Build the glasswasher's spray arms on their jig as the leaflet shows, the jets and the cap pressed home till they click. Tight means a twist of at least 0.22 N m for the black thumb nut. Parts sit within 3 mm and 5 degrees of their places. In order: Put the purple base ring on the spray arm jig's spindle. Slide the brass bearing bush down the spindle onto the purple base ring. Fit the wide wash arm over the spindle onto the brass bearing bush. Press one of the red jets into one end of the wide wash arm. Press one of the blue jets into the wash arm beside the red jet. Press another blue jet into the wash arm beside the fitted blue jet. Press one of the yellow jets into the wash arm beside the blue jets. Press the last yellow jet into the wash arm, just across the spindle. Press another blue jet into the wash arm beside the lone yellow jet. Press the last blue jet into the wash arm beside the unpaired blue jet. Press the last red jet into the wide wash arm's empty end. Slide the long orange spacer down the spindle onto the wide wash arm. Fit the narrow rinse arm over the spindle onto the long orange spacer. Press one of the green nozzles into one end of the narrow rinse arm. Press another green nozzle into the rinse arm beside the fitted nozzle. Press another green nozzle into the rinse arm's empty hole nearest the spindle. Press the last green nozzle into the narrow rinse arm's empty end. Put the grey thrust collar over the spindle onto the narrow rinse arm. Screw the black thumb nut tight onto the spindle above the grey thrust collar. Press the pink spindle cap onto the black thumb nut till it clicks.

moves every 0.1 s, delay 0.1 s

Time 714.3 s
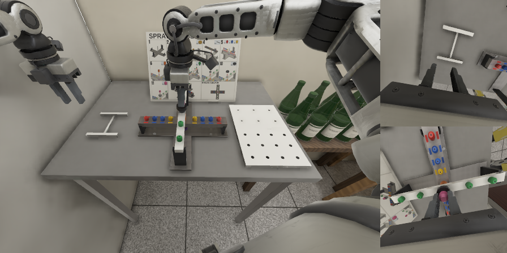C546 R496577345498600501499501400021e565514321 L409574343500600500600500499036e407521271 E480546

hold
hold
R500500500
R500499500
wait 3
R500499500500500500529
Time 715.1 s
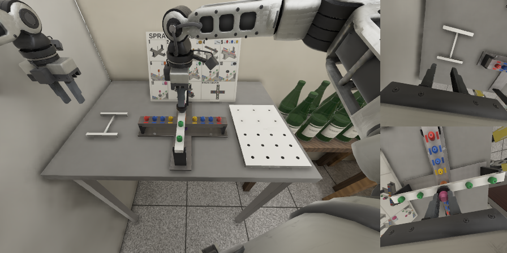C546 R496577345498600501499501400021e565514321 L409574343500600500600500499036e407521271 E480546

hold
hold
hold
R500498500
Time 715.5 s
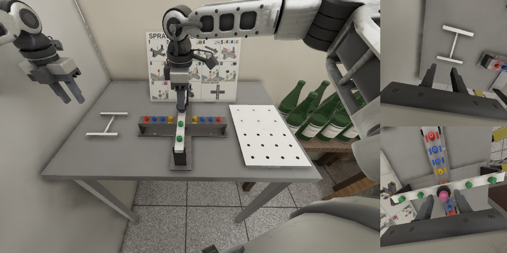C546 R496576345498600501499501400050e565514321 L409574343500600500600500499036e407521271 E480546

R500489500
R503478499
R519473494
R537474489e536487488
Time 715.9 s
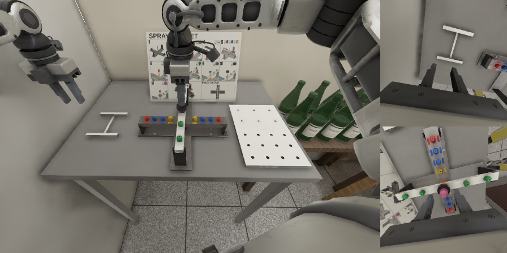C546 R499569344498600501499501400050e568511320 L410574343500600500600499499036e407521271 E480546

R550483486
R554493485
R544499488
R529500491
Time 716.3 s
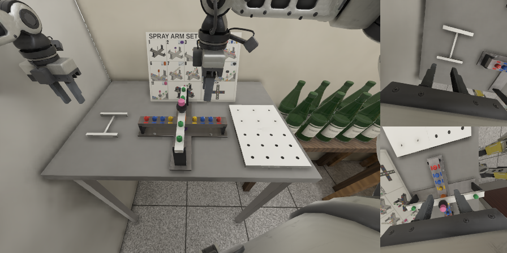C546 R518564339498600501499501400050e584510314 L409574343500600500600500499036e407521271 E480546

R514500496
hold
hold
hold
